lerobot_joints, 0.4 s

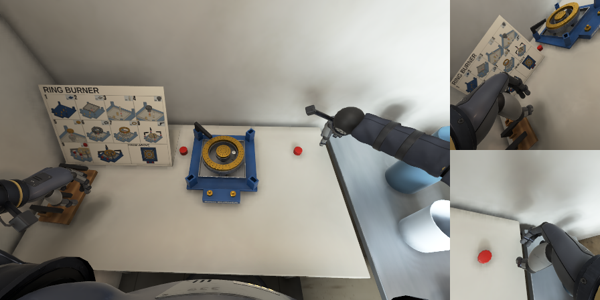R joints 65 49 -86 87 37 -63 79, 622 -317 94, -1 0 -100, 90 -44 -1, 32, tips 15 23 124, 24 70 125, 7 71 126, -10 40 66, -22 39 60. L joints -34 27 50 134 63 -82 -25, 293 425 163, 2 4 -100, -97 26 -1, 22, tips 15 -28 124, 24 -65 125, 6 -65 125, -10 -40 66, -22 -39 59. Torso joints 791. Base. Head 6 54. Camera 122 7 672, 58 6 -81, 10 -100 0
{"right_j1.pos": 65.2, "right_j2.pos": 48.9, "right_j3.pos": -85.7, "right_j4.pos": 87.0, "right_j5.pos": 36.9, "right_j6.pos": -63.4, "right_j7.pos": 79.2, "right_grip.pos": 33, "right_thumb_x.pos": 14.6, "right_thumb_y.pos": 23.4, "right_thumb_z.pos": 124.4, "right_index_x.pos": 23.8, "right_index_y.pos": 69.9, "right_index_z.pos": 125.3, "right_middle_x.pos": 6.7, "right_middle_y.pos": 70.8, "right_middle_z.pos": 125.5, "right_ring_x.pos": -9.9, "right_ring_y.pos": 40.0, "right_ring_z.pos": 65.9, "right_little_x.pos": -21.5, "right_little_y.pos": 38.6, "right_little_z.pos": 60.0, "left_j1.pos": -33.9, "left_j2.pos": 26.7, "left_j3.pos": 50.2, "left_j4.pos": 133.8, "left_j5.pos": 63.3, "left_j6.pos": -82.4, "left_j7.pos": -25.1, "left_grip.pos": 23, "left_thumb_x.pos": 14.8, "left_thumb_y.pos": -28.1, "left_thumb_z.pos": 124.3, "left_index_x.pos": 23.6, "left_index_y.pos": -65.3, "left_index_z.pos": 125.4, "left_middle_x.pos": 6.4, "left_middle_y.pos": -65.4, "left_middle_z.pos": 125.1, "left_ring_x.pos": -9.8, "left_ring_y.pos": -39.9, "left_ring_z.pos": 65.8, "left_little_x.pos": -21.5, "left_little_y.pos": -39.0, "left_little_z.pos": 59.5, "t1.pos": 791.2, "forward.pos": 0.0, "left.pos": 0.0, "turn_left.pos": 0.0, "pan.pos": 5.7, "tilt.pos": 54.4}

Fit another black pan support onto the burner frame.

{"right_j1.pos": 65.3, "right_j2.pos": 48.9, "right_j3.pos": -85.7, "right_j4.pos": 87.0, "right_j5.pos": 36.9, "right_j6.pos": -63.5, "right_j7.pos": 79.2, "right_grip.pos": 33, "right_thumb_x.pos": 14.8, "right_thumb_y.pos": 22.8, "right_thumb_z.pos": 124.1, "right_index_x.pos": 23.8, "right_index_y.pos": 70.6, "right_index_z.pos": 125.3, "right_middle_x.pos": 6.9, "right_middle_y.pos": 71.1, "right_middle_z.pos": 125.4, "right_ring_x.pos": -10.0, "right_ring_y.pos": 40.0, "right_ring_z.pos": 65.8, "right_little_x.pos": -21.1, "right_little_y.pos": 39.1, "right_little_z.pos": 59.6, "left_j1.pos": -31.1, "left_j2.pos": 30.9, "left_j3.pos": 56.4, "left_j4.pos": 116.4, "left_j5.pos": 63.5, "left_j6.pos": -79.9, "left_j7.pos": -30.5, "left_grip.pos": 23, "left_thumb_x.pos": 14.7, "left_thumb_y.pos": -28.2, "left_thumb_z.pos": 124.3, "left_index_x.pos": 23.6, "left_index_y.pos": -64.5, "left_index_z.pos": 125.4, "left_middle_x.pos": 6.8, "left_middle_y.pos": -65.9, "left_middle_z.pos": 125.0, "left_ring_x.pos": -9.9, "left_ring_y.pos": -39.9, "left_ring_z.pos": 65.9, "left_little_x.pos": -21.4, "left_little_y.pos": -39.0, "left_little_z.pos": 59.5, "t1.pos": 790.5, "forward.pos": 0.0, "left.pos": 0.0, "turn_left.pos": 0.0, "pan.pos": 5.6, "tilt.pos": 54.4}
